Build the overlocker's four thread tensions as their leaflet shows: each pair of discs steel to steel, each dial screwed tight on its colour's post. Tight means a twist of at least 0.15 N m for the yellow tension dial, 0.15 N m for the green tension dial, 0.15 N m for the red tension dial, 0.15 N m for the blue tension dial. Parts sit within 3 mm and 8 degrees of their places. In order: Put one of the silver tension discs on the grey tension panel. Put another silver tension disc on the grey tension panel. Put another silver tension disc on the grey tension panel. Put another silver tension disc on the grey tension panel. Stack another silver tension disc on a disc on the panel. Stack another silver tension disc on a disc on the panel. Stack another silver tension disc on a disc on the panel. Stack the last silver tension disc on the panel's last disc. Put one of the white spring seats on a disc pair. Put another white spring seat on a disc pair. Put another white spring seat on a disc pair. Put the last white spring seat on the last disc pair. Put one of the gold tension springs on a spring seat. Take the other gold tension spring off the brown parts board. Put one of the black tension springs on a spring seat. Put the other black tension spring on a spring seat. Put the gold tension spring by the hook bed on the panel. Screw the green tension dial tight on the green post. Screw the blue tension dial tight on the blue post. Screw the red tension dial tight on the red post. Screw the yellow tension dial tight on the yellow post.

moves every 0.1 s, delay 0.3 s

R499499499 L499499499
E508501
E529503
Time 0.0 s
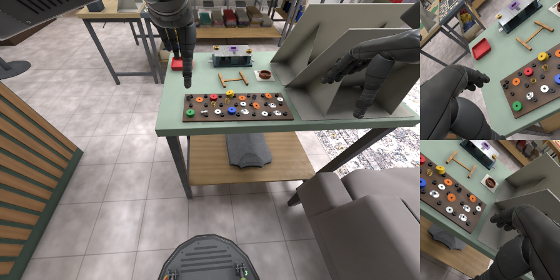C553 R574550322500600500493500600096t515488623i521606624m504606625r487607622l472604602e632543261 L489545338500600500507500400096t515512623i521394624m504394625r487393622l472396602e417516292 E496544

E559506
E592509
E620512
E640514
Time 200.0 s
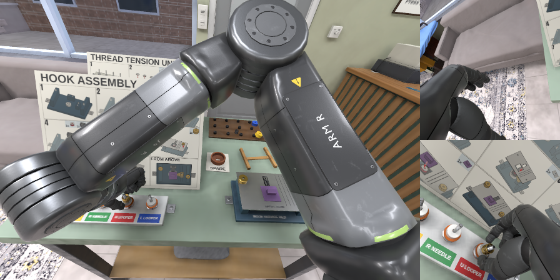C540 R457589300500600500498500600012t515528624i515566625m507543571r490541564l478539558e520509312 L379524260500600500548500412096t515512623i521394624m504394625r487393622l472396602e376532188 E471532

R502497499l500500501
R501496500m500500501
R501493500
R503489500
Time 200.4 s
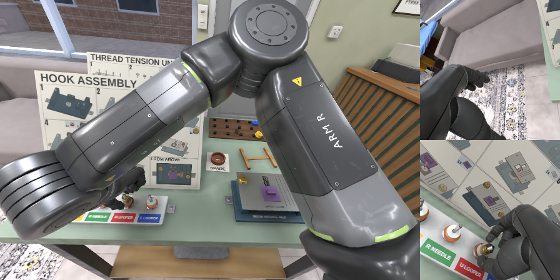C540 R457588300500600500498500600012t515528624i515567625m506544574r490540566l479539559e520509312 L379524260500600500548500412096t515512623i521394624m504394625r487393622l472396602e376532188 E471532

R513483501500502500500
R525480504500504500500
R539479507500507500500e535485503
R551480510500508500500e545485503
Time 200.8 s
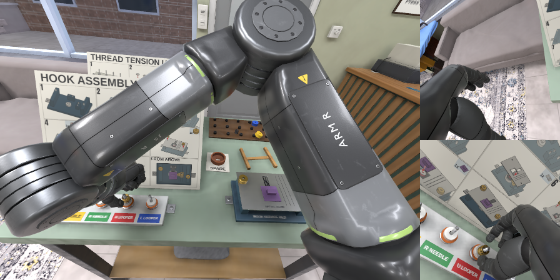C540 R459584300500600500499500600012t515528624i515567625m506543574r490540566l479539560e523506312 L379524260500600500548500412096t515512623i521394624m504394625r487393622l472396602e376532188 E471532

R557481512500509500500
R561482515500509499500
R562484517500509499500
R561485519500509500500e566504499
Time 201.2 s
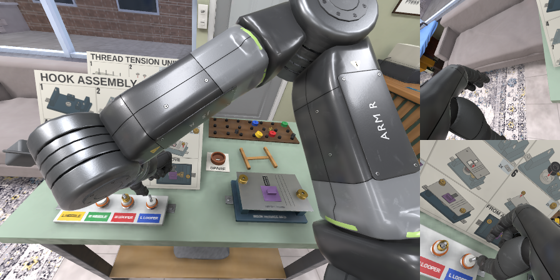C540 R475576304499600500509500600012t515528624i515567625m506543574r490540566l479539560e536501313 L379523260500600500548500412096t515512623i521394624m504394625r487393622l472396602e376532188 E471532

R561487523500509499500e568510496
R560490527500509499500e568519494
R557494532500509499500e565528493
R555496536500509499500e561533491
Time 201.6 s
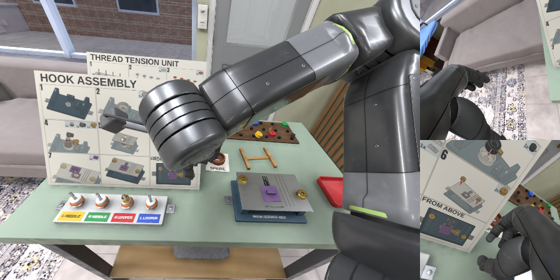C540 R504569313499600500523500597012t515528624i515567625m506543574r490540566l479539560e571503313 L379524260500600500548500412096t515512623i521394624m504394625r487393622l472396602e375532188 E471532

R552500541500509499500e553537490
R548503545501509499500e544537490
R544507548501509499500e534535491
R541509550501509499500e526531492
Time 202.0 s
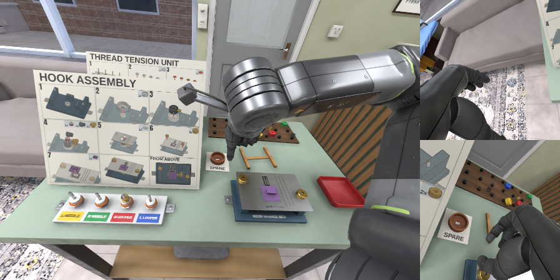C540 R524567325499600500534501594012t515528624i515567625m506543574r490540566l479539560e591512310 L379523260500600500548500412096t515512623i521394624m504394625r487393622l472396602e375532188 E471532

R540511551501509499500e519526493
R539513552501509500500
R537513552501509500500
R537514553501509499500
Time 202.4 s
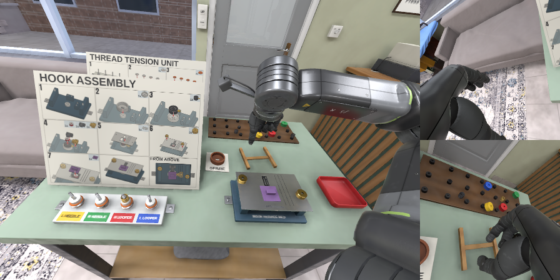C540 R544571348500600499547501588012t515528624i515567625m506543574r490540566l479539560e609530306 L379523260500600500548500412096t515512623i521394624m504394625r487393622l472396602e375532188 E471532

R538515553501509499500
R538516552501509499500
R536515549501509499500
R534514546502509499500
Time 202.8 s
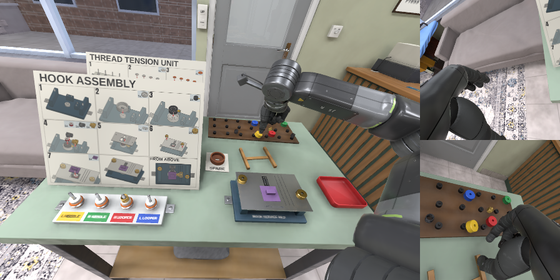C540 R560578371499600499558501581012t515528624i515567625m506543574r490540566l479539560e611536305 L379523260500600500548500412096t515512623i521394624m504394625r487393622l472396602e375532187 E471532

R529513538502509499500e490507512
R523513529501509500500e490507511
R515513517501508500500e492503508
R507511508501507499500e493500506
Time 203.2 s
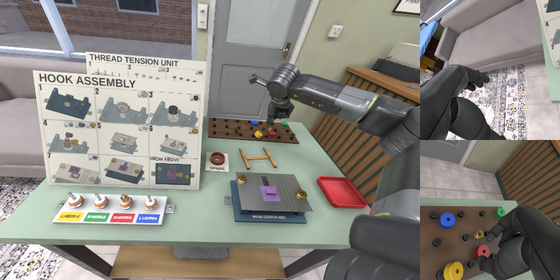C540 R574584389500600499569501573012t515528624i515567625m506543574r490540566l479539560e607538309 L379523260500600500548500412096t515512623i521394624m504394625r487393622l472396602e375532187 E471532

R503506503501504499500
hold
hold
hold
